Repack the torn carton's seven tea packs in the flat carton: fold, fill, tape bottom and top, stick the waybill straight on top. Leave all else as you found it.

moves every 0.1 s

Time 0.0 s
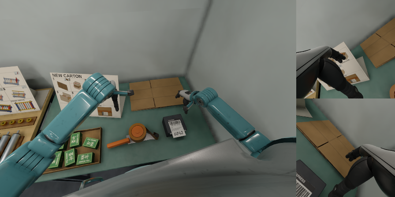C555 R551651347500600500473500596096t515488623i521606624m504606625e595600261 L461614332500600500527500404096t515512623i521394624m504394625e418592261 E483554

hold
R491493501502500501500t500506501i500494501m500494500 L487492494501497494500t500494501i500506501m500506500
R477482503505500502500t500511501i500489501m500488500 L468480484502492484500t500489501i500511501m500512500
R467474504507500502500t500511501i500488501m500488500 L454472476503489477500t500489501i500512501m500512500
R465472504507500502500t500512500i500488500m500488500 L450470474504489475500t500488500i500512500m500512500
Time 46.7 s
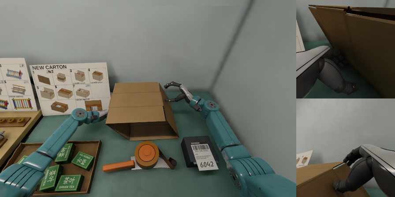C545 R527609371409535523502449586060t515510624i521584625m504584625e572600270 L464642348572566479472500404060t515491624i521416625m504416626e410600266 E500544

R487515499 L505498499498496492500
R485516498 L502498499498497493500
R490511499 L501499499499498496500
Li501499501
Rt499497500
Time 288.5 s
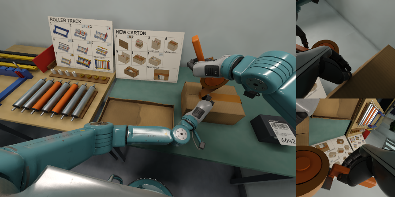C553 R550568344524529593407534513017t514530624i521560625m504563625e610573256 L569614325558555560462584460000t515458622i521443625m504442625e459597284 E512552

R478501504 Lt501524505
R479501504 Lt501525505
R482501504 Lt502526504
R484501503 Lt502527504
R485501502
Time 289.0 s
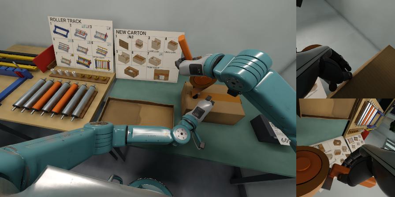C553 R539569346524529593407534513017t514530624i521560625m504563625e602574263 L569613326558555560462584461002t515459624i521443625m504442625e459597285 E512552

R486500503 Lt502528503
R487501503 Lt502529503
R488501503500499501500 Lt502529503
R489500502499499496500 Lt502530503
R489500502499500492500
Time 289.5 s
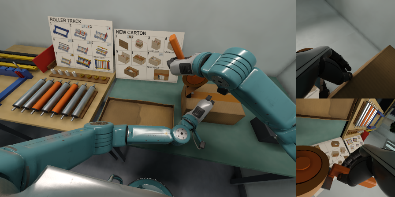C553 R532568347524529593408537512017t515530624i521560625m504563625e596574268 L569613326558555560462584461003t515461623i521443625m504442625e459597285 E512552

R488500503499500491500 Lt502530504
R488500503499500491500t513528488 Lt502531504
R487500503499500492500
R486498503500500493500t498523491i500480493m500496498 Lt502531503
R486499502499500494500t485515495i501478492m500501501 Lt502532503
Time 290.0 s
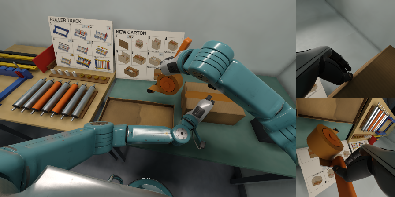C553 R525569348529527592415551512005t537539620i519565626m504553621e589570275 L569613326558554560462584461004t515462623i521443625m504442625e459597285 E512552

R486500502499500494500t483515495
R486502502499500493500t483516494
R488506502499500493500t483517494m501498499 Lt502532503
R490510502499500493500 Lt501533503
R491515502499500493500t484519493m501495498
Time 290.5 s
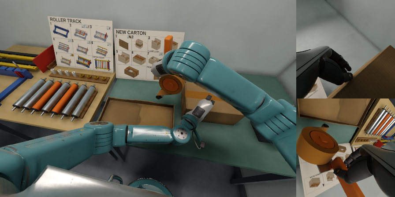C553 R518571349532525591422562511010t530535623i519565626m505556623e581568280 L569613326558554561462584461005t515462623i521443625m504442625e459597285 E512552

R491517502499500493500t483519493i501479493
R491517501499500493500t483520492i501480493
R492517501499500493500t482521491m500495497
R492516501499500494500
R495510501499500496500t482522491m500494497
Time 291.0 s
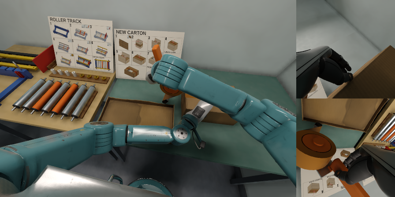C553 R514579350535522591429570510013t526533624i520564626m505557623e575569281 L569613326558554561462584461005t515462624i521443625m504442625e459597285 E512552

hold
Rt483522490i501482493m500492496
hold
hold
Rt487524490i500484495m501491496
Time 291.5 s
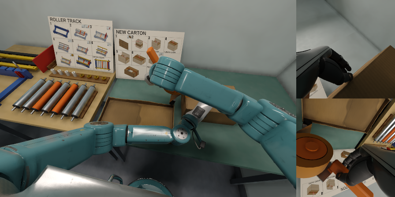C553 R513581350535522591431571510015t519530624i521562625m504559623e574569281 L569613326558554560462584461005t515463624i521443625m504442625e459597285 E512552

hold
R502500501
R502500501499500498500
R501500500
R500500500500500499500 Lt502532503
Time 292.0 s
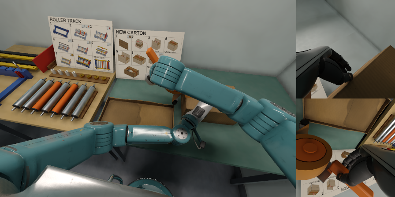C553 R513581350536523591431572509016t517530624i522562626m505559623e574569281 L569613326558554560462584461005t515463624i521443625m504442625e459597285 E512552

hold
R502501500500498498500
R505502499501494495500
R507503498501491493500i499486495m500489495
R508504497501491493500
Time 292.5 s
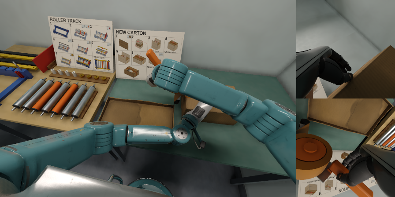C553 R514582349530520593434575505016t517530624i522562626m505559623e578569281 L569613326558554560462584461005t515463624i521443625m504442625e459597285 E512552

R505504498500493491500
R501504500499497486500 Lt502531503
R496503501498499482500
R495504501498500481500
R496504501498500481500
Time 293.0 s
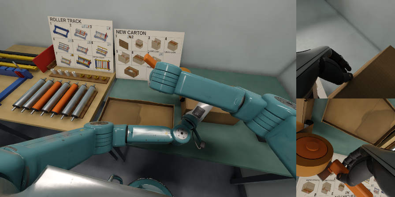C553 R514584349528515595454589500016t517530624i521563626m504559623e575565283 L569613326558554560462584461005t515463624i521443625m504442625e459597285 E512552

R496504501498500480500
R496504501498500480500i499483494m501490494
R497505501498500481500
R497505501497500481500e478486506
R497505501497501480500e477487505
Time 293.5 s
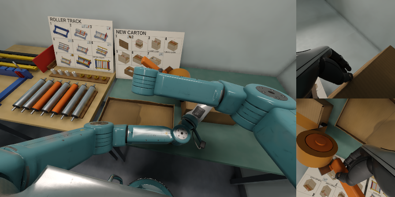C553 R511586349531509595486599496016t522530624i519565626m504557622e564559287 L569613326558554561462584461005t515463624i521443625m504442625e459597285 E512552

R498503501498501484500e481492503
R500501501499500491500
hold
hold
Rt484524490i502480494m500493496
R500502500499500496500
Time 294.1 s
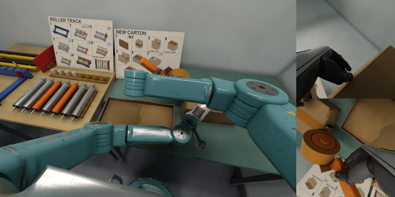C553 R511587349532506594499600494015t524531624i519566626m504556622e559557288 L569613326558554560462584461005t515462624i521443625m504442625e459597285 E512552

R498503501498499492500
R497504501497499489500 Lt501531502
R497504501497499488500
R497504501497499488500
R497503501496499488500
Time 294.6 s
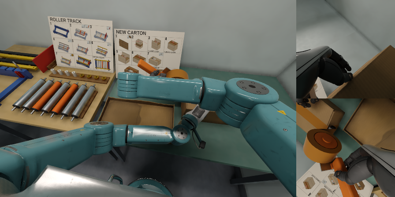C553 R508589350532506595511599490014t525532624i519566626m504556621e553556288 L569613326558554560462584461005t516462623i521443625m504442625e459597285 E512552

R497503501496499487500
R497503501497499487500i502478493m501495498
R499503501498499490500
Lt500530504
R502500500499500496500
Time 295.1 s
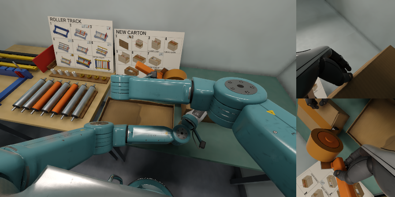C553 R506590350530506595525596486013t528532624i518566626m505554621e548556288 L569613326558554560462584461005t516462623i521443625m504442625e459597285 E512552

Lt500529504
hold
R503499501499500496500 Lt500528503
R502497501t480524490i502477492m500497499
R502495501499500495500
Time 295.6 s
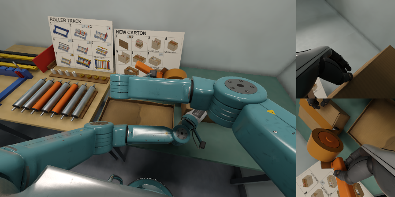C553 R506589350530506595527595485013t528533624i518566626m505554621e547555288 L569613326558554560462584461004t515462623i521443625m504442625e459597285 E512552

R502494500
R503495500500501495500
hold
hold
R503500501499500497500
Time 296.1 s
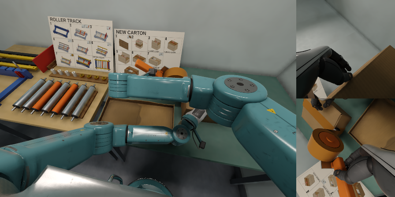C553 R506588350531505595529595486013t529533624i518566626m505554621e547554288 L569613326558554560462584461004t515461623i521443625m504442625e459597285 E512552

hold
hold
R503499500500501496500
R503499500500501495500
R503499501499500495500
R503500501499500495500
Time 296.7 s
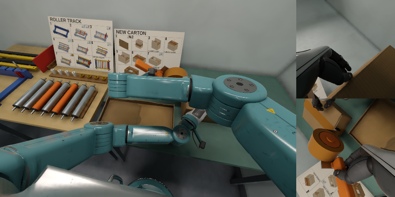C553 R506588350531505595530594485012t529533624i518566626m505554621e546554288 L569613326558554560462584461004t515461623i521443625m504442625e459597285 E512552

R503504501 Lt500528503
R503508501e498509497
R503510501
R504511500 Lt499528504
R503511500e499511496
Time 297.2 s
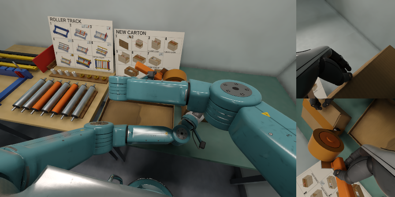C553 R506591350531505595531594485012t529533624i518566626m505554621e546557287 L569613326558555560462584461004t515461623i521443625m504442625e459597284 E512552

R504511500e499513496 Lt499527504
R504511500m500499499e500509496
R503511501500501498500 Lt500527504
R503511501
R503511500e499508496
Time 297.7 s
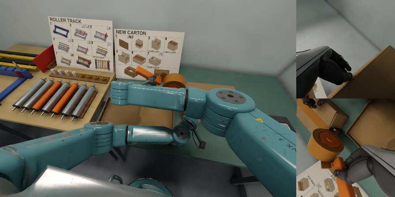C553 R506596350531505595530594485013t529533624i518566626m505554621e545562285 L569613326558554560462584461004t515461623i521443625m504442625e459597285 E512552

R503511500e498511495
R503510500499500497500e499511495
R503506501e499506497
Re499501499
Lt500528503
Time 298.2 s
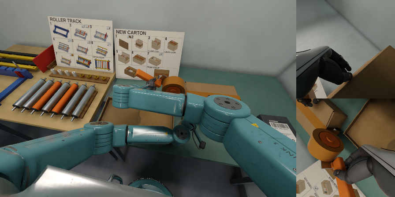C553 R506601350530506595529594485013t529533624i518566626m505554621e545566284 L569613325558554560462584461004t515461624i521443625m504442625e459597285 E512552

R503501500
R503500500500501498500
R502497501500501503500
R501493501501500509500 Lt500529504
R500490501502500512500
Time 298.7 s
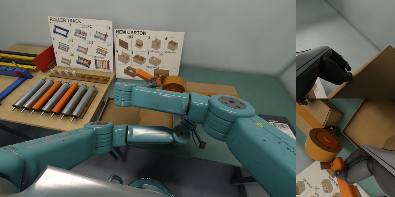C553 R506599350530507595519597486013t527533624i519567626m505556621e547566284 L569613325558554560462584461004t515461623i521443625m504442625e459597285 E512552

R499488501502500513500
R497485501501500514500e513493504
R496481501501500514500e513486506
R496477501502500513500e513482507
R498475501501500512500t486523490m500493498e513479507
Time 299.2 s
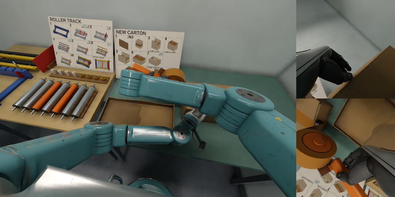C553 R504590350527512595491599490016t519532624i521566627m505560623e555562286 L569613326558554560462584461004t515461624i521443625m504442625e459597285 E512552

R500472501501500511500e515476507
R502470501501500511500e517471507 Lt500529503
R506468501501500511500t489523490i499479492m501491496e520468506
R508466500501500512500e523468504
R512465500501500513500e525476501 Lt500530503
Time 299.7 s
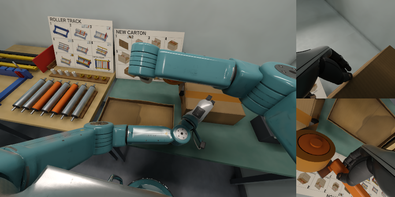C553 R506573350524516596468595492016t517531624i521565626m505559623e565547289 L569613325558554560462584461004t515461624i521443625m504442625e459597285 E512552

R514465499502500514500e528487497
R516464499502500516500e529493495
R516466499502500515500e528494494
R511478501501501509500 Lt500531503
R504491501
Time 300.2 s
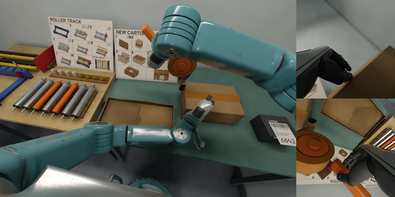C553 R512558349520518596446584495016t516530624i521564626m505559623e578543287 L569613326558554560462584461004t514462624i521443625m504442625e459597285 E512552

R500499501500500499500
hold
R501500501 L499509500
R502500501 L498499499
R505500500500500500500 L496488498497499501500t500535502i500496500m500497500
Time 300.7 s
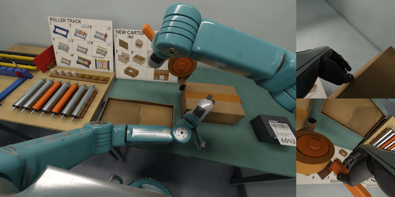C553 R512558349520518596447585495016t516530624i521564626m505559623e579543287 L569612325558555560462584460009t515466625i521443625m504442625e459597285 E512552

R516498497501500503500 L487485497494495498500t500537499i500491500m500491500
R530496495501500506500i500481493m500490496 L477487496490491494500t499535496i500486500m500487500e485507496
R543496493501500509500 L468492496486489492500t499532493i500483500m500487500
R550495492501500510500 L463497497484487490500t499524494i500486500m500486500
R553495492502501511500 L461496497483485489500t500492500i500491500
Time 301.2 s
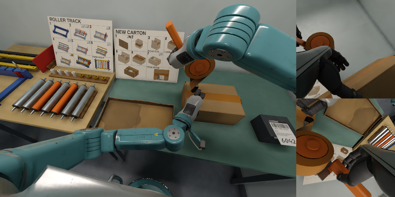C553 R532556346517519597434575497016t516530624i522563626m505559623e597547278 L554606323555561557482575437074t515513621i521423625m504424625e450601281 E512552

R553495491502501511500i498483494 L461496496482485489500t498487503i500487500m500485500e484512482
R552496491502500511500 L462498497482485489500t498490503i500484500m500483500e486510483
R549497492502500512500 L464499497482484489500t501503501i500481500m500481500e489510482
R546499493502500512500 L465500497482484489500t502508500i500486500m500485500
R544500493502501512500 L467500497482484488500
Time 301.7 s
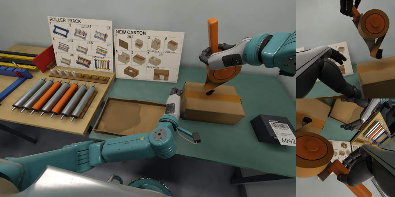C553 R556555341514519597420559500016t515530624i521563626m505560623e619552254 L536605322554568551512553416088t515505624i521401626m504402626e443607272 E512552

R542501494502501512500t493524491m500489495 L469501497481484488500i500497500
R541502494502500512500 L470502497481484488500t500501500
R540503494502500513500 L470503497481484488500e501506483
R539503493502500513500 L470504497481484488500e501504485
R539502494502500512500 L471504497481484488500
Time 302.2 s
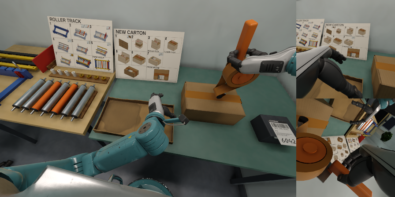C553 R580556337509518598407535502016t513529624i521562625m505559623e629551231 L518606320556572541548511413095t515508624i521398626m504399626e442611261 E512552

R539502494502500512500 L471503497481484488500
R539503494502501513500 L471503497481484489500
R537503494502501512500 L473503497482486490500
R523501496501500507500 L484502498489491493500
R508499499i499486495m500488494 L494501499
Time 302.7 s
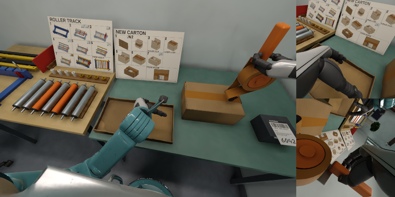C553 R596557334506517598402517504016t511529624i521560625m505559623e631550218 L507608319561572533565479427095t515508624i521398626m504399626e444612253 E512552

hold
Rt498526491i499487496 L500500501500500501500
R499500499500500500500
L500500500
Rt499526491
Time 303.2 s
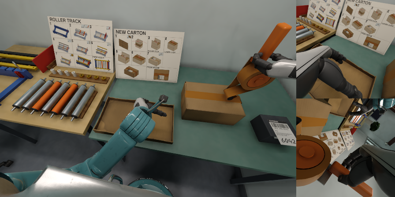C553 R596558334506517598401517503016t511528624i521560626m505559622e631550218 L507608319560573533566479427095t515508624i521398626m504399626e445612253 E512552

hold
R500499500
Rt500526491
R499498499
hold
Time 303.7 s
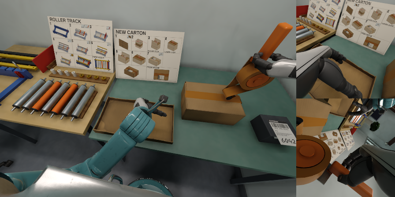C553 R596557334506517598401517503016t512528625i521560626m505559622e631550218 L507608319560573533566479427095t515508624i521398626m504399626e445612253 E512552

Rt501526491m499488494
hold
hold
B501496499
R500499500501500500500 B505485497
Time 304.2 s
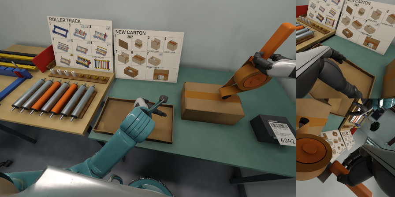C553 R596557334506517598402517503016t514528625i521561626m503558622e631550218 L507608319560573533566479427095t515508624i521398626m504399626e445612253 E512552

B510470494
B514458491
B515452489
B515454489
B512462492
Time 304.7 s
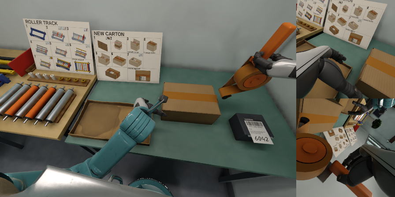C553 R596557334506516599401516504016t514528625i521561626m503558622e631550218 L506608319560573533566480427095t515508624i521398626m504399626e444612253 E512552

B508475495
B503490498
hold
hold
hold
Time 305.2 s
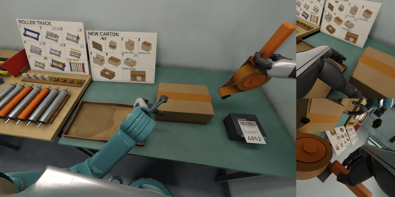C553 R596557334506516599401517503016t514528625i521561626m503558622e632550218 L507608319560573533566479427095t515508624i521398626m504399626e445612253 E512552

hold
hold
hold
hold
hold
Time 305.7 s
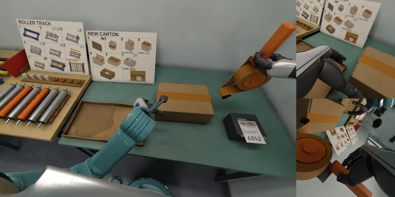C553 R596557334506516599401516504016t514528625i521561626m503558622e631550218 L507608319560573533566479427095t515508624i521398626m504399626e445612253 E512552

hold
Re498511501
Re496519503
Re495522503
Re494522503
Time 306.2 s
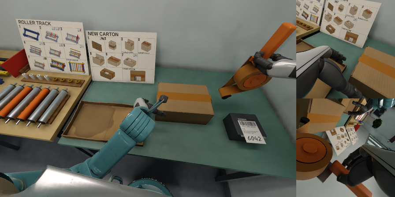C553 R596557334506516599401516503016t514528625i521561626m503558622e630556219 L506608319560573533566479427095t515508624i521398626m504399626e445612253 E512552

R499499500e491526506
Re489529508
Re487531510
Re484532512
Re481532514
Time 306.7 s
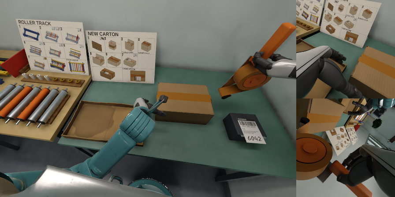C553 R596557334506516599401516503016t514528625i521561626m503558622e624572223 L506608319560573533566479427095t515508624i521398626m504399626e445612253 E512552

Re480528514
hold
R500499500
hold
hold
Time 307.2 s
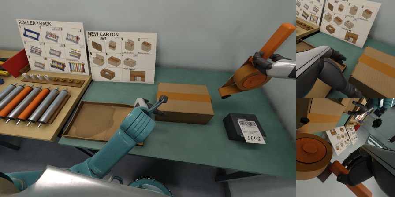C553 R596557335506516599401516504016t514528625i521561626m503558622e619579227 L507608319560573533566479427095t515508624i521398626m504399626e445612253 E512552

hold
R497513498500502499500 L501511506500506500500t500504499i500496499m500495500
R494527498500503499500 L503521512500512500500e475500510
R492532498500504499500 L504525514500514500500e468497518
R492529498500504499500 L504524514500514500500e472496517
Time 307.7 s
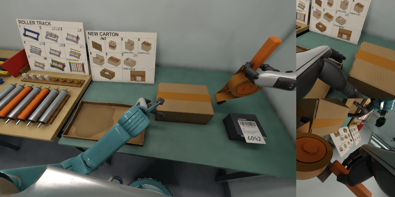C553 R594568334511516598402517508016t514528625i521561626m503558622e616583223 L508616323564573523553480418096t515512623i521395625m504394626e437612257 E512552

R492525498 L504520512500511500500e482496510
R490521499500502499500 L505516511500508499500e490497507
R489514500t500527490 L506512509500505499500
R487510501500500498500e492509501 L507509507
R486507501500500498500e493508503 L508506506500501500500e503499507
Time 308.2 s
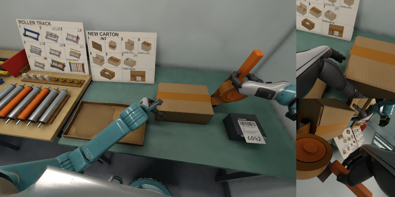C553 R588577334514516598402519510016t515528625i521561626m503558622e612589221 L512624328567573516544479413096t515512623i521395625m504394626e432610261 E512552

R486506501 L508505506e502497510
R486505501500500499500 L506505506e500497510
R485504501 L504503504e499497509
R487503501 L502502502e499498506
R488502500500500503500
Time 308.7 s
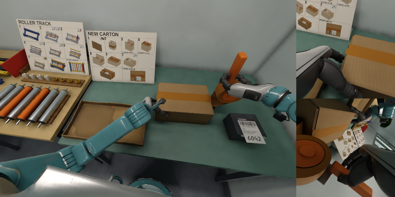C553 R581580335514516598403520511016t512528624i521560626m503559622e609592222 L514626330567573516544479412096t515512623i521395625m504394626e433609266 E512552

R492501500501500508500
R496500500501500512500
R499500500501500514500t505527491i499489495 Li500498500
R500499500502499515500
R500499499502499515500t509527491i500491496m501486493
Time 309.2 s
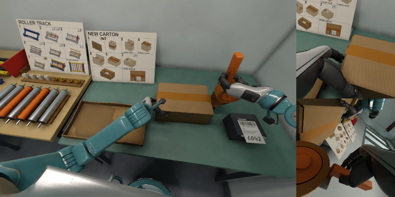C553 R579580335511517598401500511016t508528624i521558624m503560622e605595221 L514626330567573516544479412096t515512623i521395624m504394626e433609266 E512552

R500499499502500516500
R499499500502500516500t512527491i500493498
R499500500501500516500 Li500501501
R499500500501500516500t514528491i499496498
R499499500502500515500t516529491
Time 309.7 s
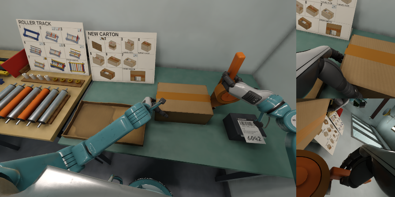C553 R580581335506516599405470511016t504527624i521554623m503561623e599600219 L514625330567573516544479413096t515512623i521393624m504394626e433609266 E512552

R499499500501500510500t518529491i499498499m502487493 Li501502501
hold
Rt520530490m501485492
Li501502501
R498499499501499502500t520530490
